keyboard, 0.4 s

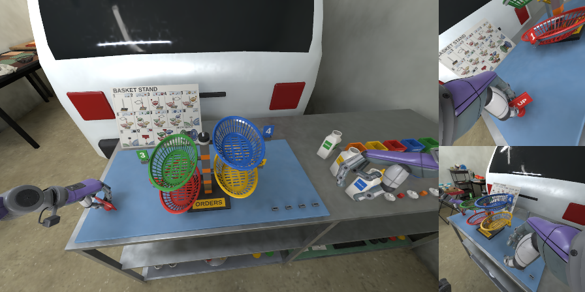R 302 332 207, -45 87 -22, -44 -1 90, 23, tips 15 28 125, 24 66 125, 6 66 125, -10 40 66. L -412 551 289, 3 100 5, -40 6 -91, 8, tips 15 -35 124, 24 -59 125, 6 -57 125, -10 -40 66. Base. Head -6 44. Camera 1386, 0 69 72, 100 0 0

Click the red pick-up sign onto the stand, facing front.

L> x7 index 0 6 0 middle 0 1 0
